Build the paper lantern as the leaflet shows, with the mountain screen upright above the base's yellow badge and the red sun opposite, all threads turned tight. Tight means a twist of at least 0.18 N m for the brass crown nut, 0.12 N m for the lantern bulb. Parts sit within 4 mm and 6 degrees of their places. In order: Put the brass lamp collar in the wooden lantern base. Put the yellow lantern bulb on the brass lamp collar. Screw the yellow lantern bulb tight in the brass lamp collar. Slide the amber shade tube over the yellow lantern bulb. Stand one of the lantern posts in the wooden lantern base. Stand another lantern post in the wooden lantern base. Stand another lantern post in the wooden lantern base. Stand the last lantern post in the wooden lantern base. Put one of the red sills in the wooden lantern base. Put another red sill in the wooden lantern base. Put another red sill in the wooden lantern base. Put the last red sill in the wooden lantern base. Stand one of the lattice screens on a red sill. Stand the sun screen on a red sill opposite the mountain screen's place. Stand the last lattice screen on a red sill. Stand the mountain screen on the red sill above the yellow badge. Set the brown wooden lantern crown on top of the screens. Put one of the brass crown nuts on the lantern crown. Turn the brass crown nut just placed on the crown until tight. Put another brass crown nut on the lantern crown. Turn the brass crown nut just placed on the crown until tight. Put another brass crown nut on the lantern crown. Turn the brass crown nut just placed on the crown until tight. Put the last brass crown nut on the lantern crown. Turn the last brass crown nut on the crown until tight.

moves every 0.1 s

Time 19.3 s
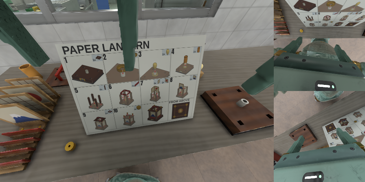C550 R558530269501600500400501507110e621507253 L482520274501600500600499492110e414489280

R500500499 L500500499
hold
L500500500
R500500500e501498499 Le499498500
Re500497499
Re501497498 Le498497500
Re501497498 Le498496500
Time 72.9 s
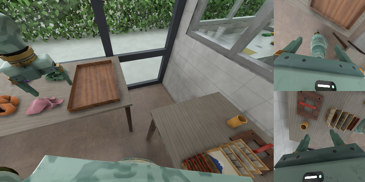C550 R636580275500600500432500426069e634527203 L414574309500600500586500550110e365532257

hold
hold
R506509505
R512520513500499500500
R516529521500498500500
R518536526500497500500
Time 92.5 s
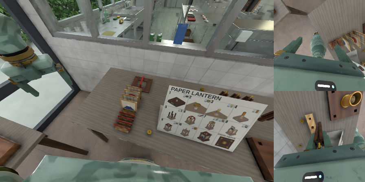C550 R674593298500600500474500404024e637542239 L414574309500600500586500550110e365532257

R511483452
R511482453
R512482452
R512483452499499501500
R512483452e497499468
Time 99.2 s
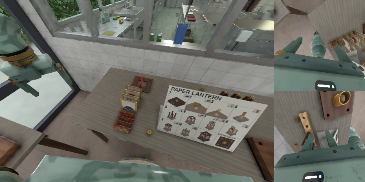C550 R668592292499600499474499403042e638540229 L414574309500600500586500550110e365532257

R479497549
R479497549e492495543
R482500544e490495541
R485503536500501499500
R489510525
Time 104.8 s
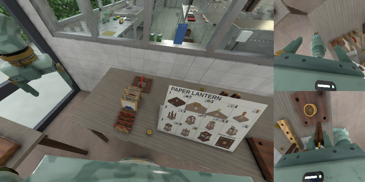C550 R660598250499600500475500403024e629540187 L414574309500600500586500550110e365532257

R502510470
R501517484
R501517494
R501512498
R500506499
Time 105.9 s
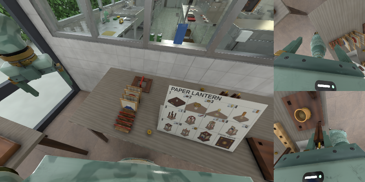C550 R660606243499600499476499403024e626542181 L414574309500600500586500550110e365532257

R499503497
R499504498
R500505499
R500505500
R500504500
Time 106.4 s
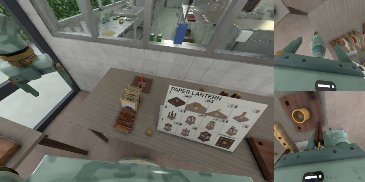C550 R660609243499600499475499403024e625542181 L414574309500600500586500550110e365532257

R500504500
R500505500
R500505500
R500504500
R500504500
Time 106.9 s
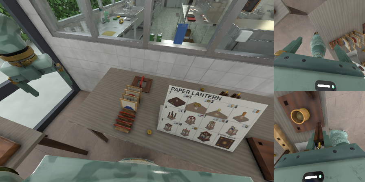C550 R660612243499600499475499403024e626543181 L414574309500600500586500550110e365532257

R500505500
R500505500e500505500
R500505499
R499505499
R499504500
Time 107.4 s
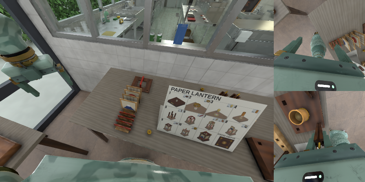C550 R660615243499600500475499403024e626545181 L414575309500600500586500550110e365532257

R500504500
R500504500
hold
R500500500
hold
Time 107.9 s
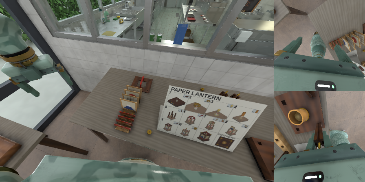C550 R660616243499600499475499403024e626545182 L414575309500600500586500550110e365532257

hold
hold
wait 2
R500500500500500500518
hold
hold
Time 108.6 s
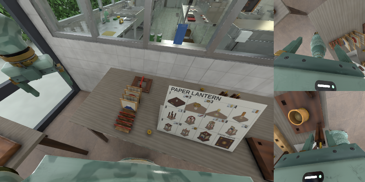C550 R660616243499600499475499403042e626545182 L414575309500600500586500550110e365532257

hold
hold
R500492499
R500480499
R499468501
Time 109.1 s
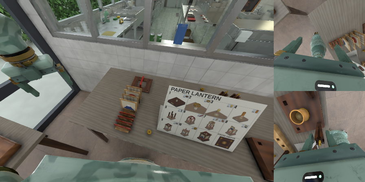C550 R660612243499600499475499403042e625544181 L414575309500600500586500550110e365532257

R499458503
R498460510e504489506
R495469521
R493479534
R490485546500501500500
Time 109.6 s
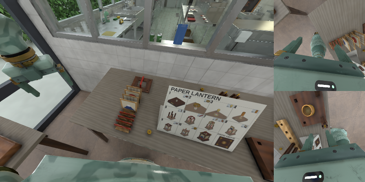C550 R658595249500600499475499403042e629538186 L414575309500600500586500550110e365532257

R489488552
R488489552e517505543
R488488552501501500500
R488488552
R488488552
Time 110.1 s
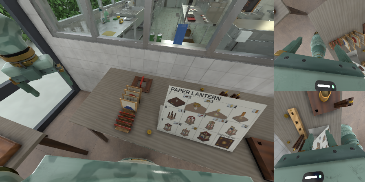C550 R651587280500600499474499404042e637539210 L414575309500600500586500550110e365532257

R488489552
R488490552
R488492552501501500500
R488499551
R489509550
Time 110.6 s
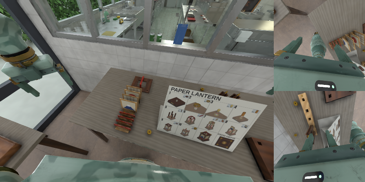C550 R644583308499600500473499404042e637540238 L414575309500600500586500550110e365532257

R490518545
R492523539
R495525527
R498525513501501499500
R500520503
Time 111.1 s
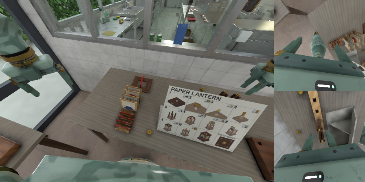C550 R640595326500600500472500404042e632545255 L414575309500600500586500550110e365532257

R500512500
R500506499
R500503500
hold
hold
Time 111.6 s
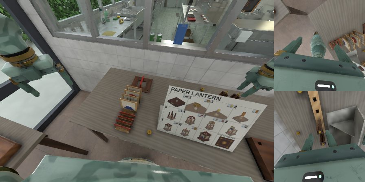C550 R640599327500600500472500404042e631546255 L414575309500600500586500550110e365532257

R500502499
R500510498500499500500
R500520498500498500500
R500527499
R500530500
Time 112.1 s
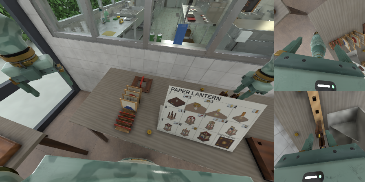C550 R640607326500600500474500404042e631549254 L414575309500600500586500550110e365532257

R500525500
R500518499
R500511499
R500506499
R500503500
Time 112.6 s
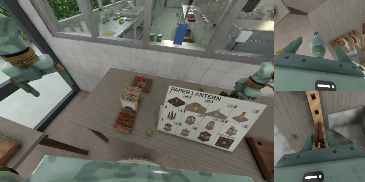C550 R640617326500600500473500404042e630553255 L414575309500600500586500550110e365532257

hold
hold
hold
R500500499500500500460
R500500499500500500460
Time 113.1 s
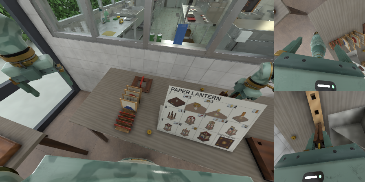C550 R640617326500600500473500404024e630553255 L414575309500600500586500550110e365532257

R500499500500500500476
hold
R500493500
R500482499
R501470498
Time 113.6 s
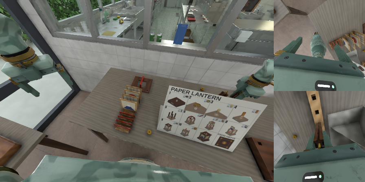C550 R640612326500600500473500404024e631552255 L414575309500600500586500550110e365532257

R503460497
R508457491
R516459482
R523466475
R527477471
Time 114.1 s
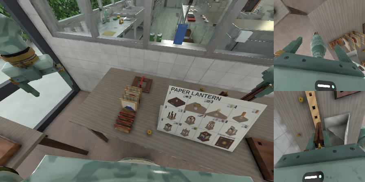C550 R649591318500600501474501404024e634543248 L414575309500600500586500550110e365532257

R530490468
R534500464499499500500
R536505462
R536507462
R536506461
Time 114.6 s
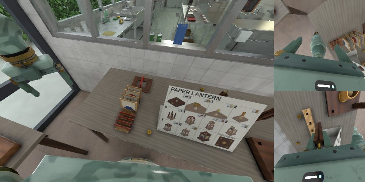C550 R668592298499600500474500403024e637541234 L414575309500600500586500550110e365532257

R536506461500499500500
R536506462
R536507462
R536507461
R536507461500499499500
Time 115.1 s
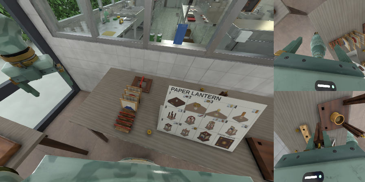C550 R686596280499600500475500403024e638541225 L414575309500600500586500550110e365532257

R533508465
R526511472
R518515481
R509518490
R503517496
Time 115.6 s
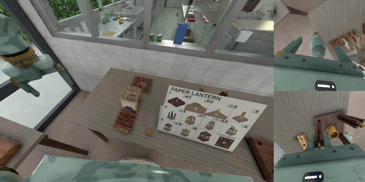C550 R699605266500600501476500403024e638542227 L414575309500600500586500550110e365532257

R501511499
R500506500
R500503500
R500501500
hold
hold
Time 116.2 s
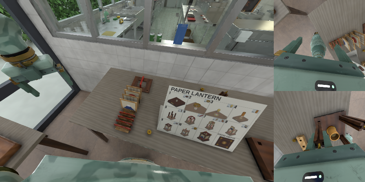C550 R699608267500600501476501403024e638543228 L414575309500600500586500550110e365532257

hold
R501501500
R502502500
R501504500
R500505500
R500504500
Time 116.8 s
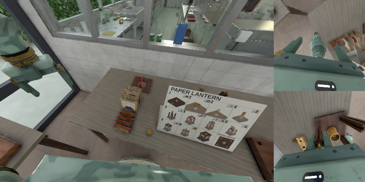C550 R699609267500600501476501403024e638544230 L414575309500600500586500550110e365532257

R500504500
R500504500
R500504500
R500505500
R499505500
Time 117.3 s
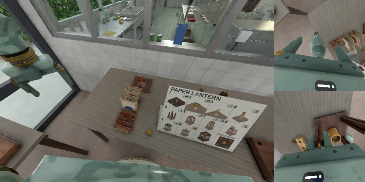C550 R700612267500600501476501403024e638545231 L414575309500600500586500550110e365532257

R500504500
R500504499
R499505500
R500505500
R500504500
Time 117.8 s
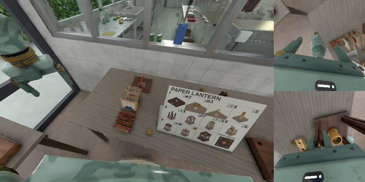C550 R699615267500600501476501403024e637546232 L414575309500600500586500550110e365532257

R500504500
R500504499
R500504499
hold
hold
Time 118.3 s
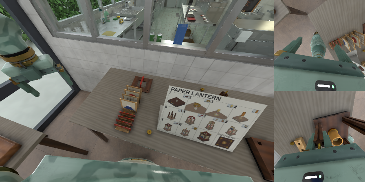C550 R700617267500600501476501403024e637547232 L414575309500600500586500550110e365532257

R500501500500500500518
hold
hold
hold
R499497500
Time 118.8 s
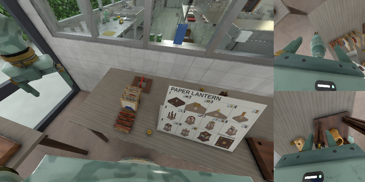C550 R700617267500600501476501403042e637547232 L414575309500600500586500550110e365532257

R500487500
R500475500
R499464500
R496458502
R489465509
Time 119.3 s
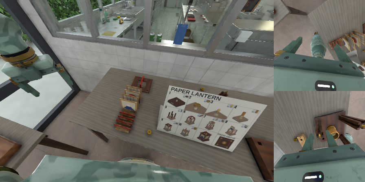C550 R699603267500600501476501403042e638542228 L414575309500600500586500550110e365532257

R482475516
R472483526
R464488533
R460490536500501501500
R460490536
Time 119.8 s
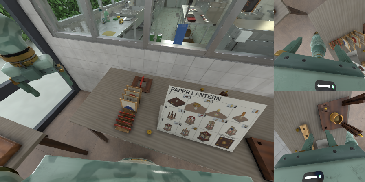C550 R683593281500600500476500403042e638540224 L414575309500600500586500550110e365532257

R460490536
R460490536500501500500
R460490536
R460490536
R460490536
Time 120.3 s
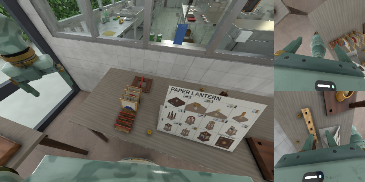C550 R663588299501600500474500403042e638541232 L414575309500600500586500550110e365532257

R460491536500501501500
R460496535
R459503535e493502529
R460508535
R461510535501501500500
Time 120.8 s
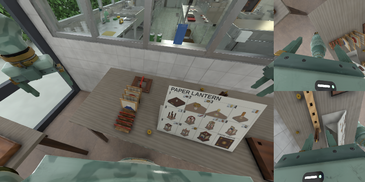C550 R639587320500600500473500404042e634543249 L414575309500600500586500550110e365532257

R466514530
R473516524
R484519514
R493520506
R498516501
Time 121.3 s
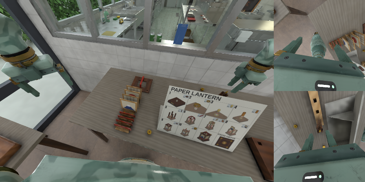C550 R626596331500600500472500404042e629548259 L414575309500600500586500550110e365532257

R499510500
R500504500
R500502499
hold
hold
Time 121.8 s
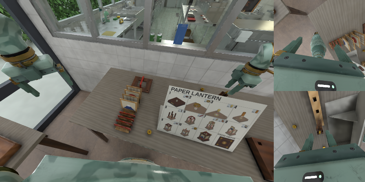C550 R626599331500600500472500404042e629549258 L414575309500600500586500550110e365532257

hold
R500510499
R500520498
R500528498
R500530499
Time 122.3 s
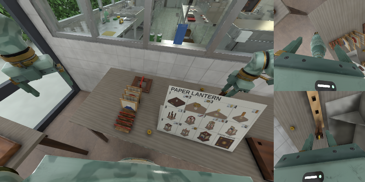C550 R626609330500600500472500404042e629553258 L414575309500600500586500550110e365532257

R499525499
R499517500
R500510500
R500506499
R500503499
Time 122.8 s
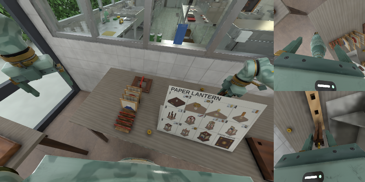C550 R626616330500600500472500404042e628556258 L414575309500600500586500550110e365532257

R500502500
hold
hold
hold
R500499499500500500460
R500499499500500500460
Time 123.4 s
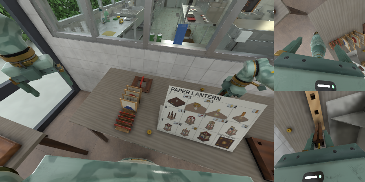C550 R626617330500600500472500404024e628557258 L414575309500600500586500550110e365532257

R500500499500500500470
hold
R500493500
R500482500
R502472499
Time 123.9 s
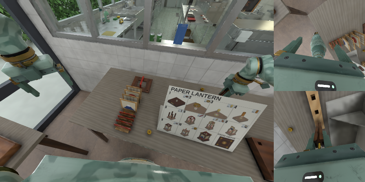C550 R626612330500600500472500404024e629555258 L414575309500600500586500550110e365532257

R504465498
R513469496
R526481492
R538491486
R544495481
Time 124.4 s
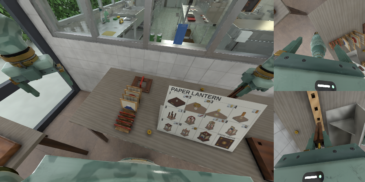C550 R639601326500600500472500404024e631549254 L414575309500600500586500550110e365532257

R546497475500499500500
R544498469
R540498464
R534498460500499499500
R528497455
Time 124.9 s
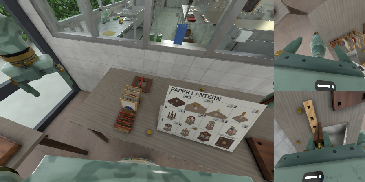C550 R659600310500600500474500404024e636546241 L414575309500600500586500550110e365532257

R522497452
R516497449
R510498448500499500500
R505500451
R501504459
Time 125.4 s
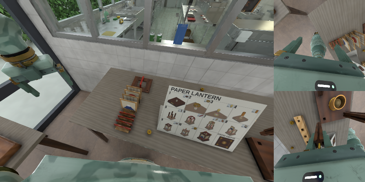C550 R668600281501600501475501403024e638537217 L414575309500600500586500550110e365532257

R500510472
R500517486
R500517495
R500512498
R500506499
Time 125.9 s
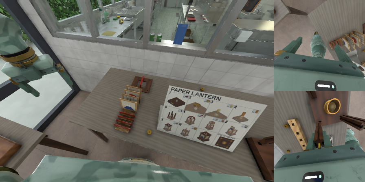C550 R668607275500600500475500403024e637535211 L414575309500600500586500550110e365532257

R499503500
hold
R500500500
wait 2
R500500499500499500500
R500502498
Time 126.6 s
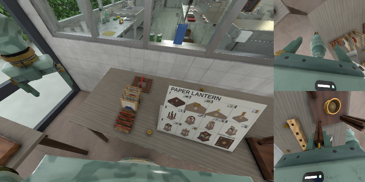C550 R668608275500600501475501403024e637535211 L414575309500600500586500550110e365532257

R500503497
R499504498
R500505499
R500505499
R500505500
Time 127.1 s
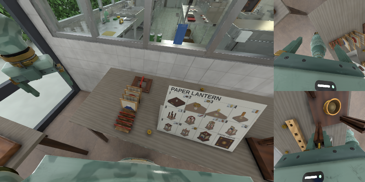C550 R668611274500600500476500403024e637535211 L414575309500600500586500550110e365532257

R500505500
R500505500
R499505500
R499505500
R500504500
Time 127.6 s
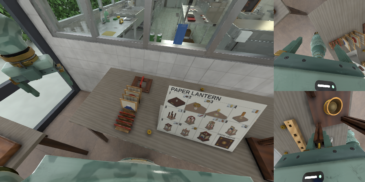C550 R667614274500600500475501403024e637536212 L414575309500600500586500550110e365532257

R500504500
R500505500
R500505500
R500505500
R500503500
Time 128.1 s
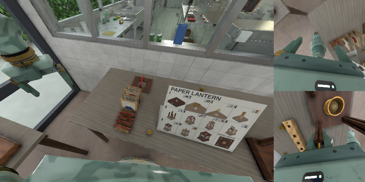C550 R667617274500600500476500403024e637536213 L414575309500600500586500550110e365532257

R500501500
hold
hold
R500501500500500500518
hold
hold
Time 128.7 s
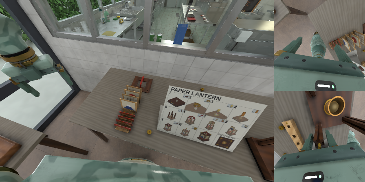C550 R667617274500600500476500403042e637537213 L414575309500600500586500550110e365532257

hold
R500493499
R500481499e499499493
R499469500e498497490
R498459501e498494491
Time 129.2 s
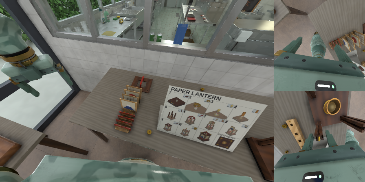C550 R667607274500600500476501403042e637536211 L414575309500600500586500550110e365532257

R493457503500497500500e498494492
R484464507500492500500
R474472511500488500500
R466477515499484500500
R462479516499482500500
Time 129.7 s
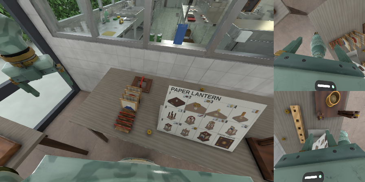C550 R655590279501600500496500400042e636533209 L414575309500600500586500550110e365532257

R461480516500482500500
R461483516500482499500
R461487515500482499500
R461492514500482500500
R461497514500482500500
